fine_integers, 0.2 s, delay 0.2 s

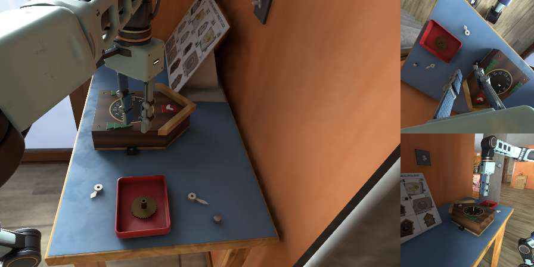R 492 97 151, 1 0 -100, -70 71 -1, 35. Camera 426 -377 540, 32 68 -66, 94 -32 13
49167,9687,15055,-11926,28982,-109,3528

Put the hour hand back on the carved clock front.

41076,5079,13828,-12606,28848,-135,3128
